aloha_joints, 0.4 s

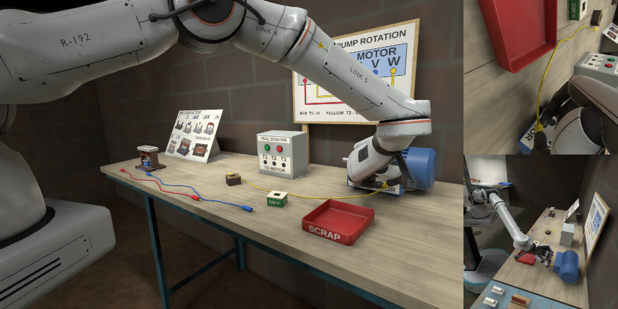R joints 51 67 56 -102 -58 9, 712 -554 834, 67 -47 -57, 35 88 -32, 0, tips 24 51 154, 26 81 156, 9 64 89, -14 61 79, -31 59 72. Torso joints 547. Base. Camera -79 -462 1111, 88 42 -22, 42 -90 -8
[0.888, 1.177, 0.975, -1.774, -1.004, 0.162, 0.00, 0.024, 0.051, 0.154, 0.026, 0.081, 0.156, 0.009, 0.064, 0.089, -0.014, 0.061, 0.079, -0.031, 0.059, 0.072, 0.547, 0.000, 0.000, 0.000]

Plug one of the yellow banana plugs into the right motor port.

[0.885, 1.191, 0.949, -1.782, -1.008, 0.179, 0.00, 0.025, 0.063, 0.149, 0.028, 0.069, 0.151, 0.009, 0.064, 0.089, -0.015, 0.061, 0.079, -0.031, 0.059, 0.072, 0.547, 0.000, 0.000, 0.000]
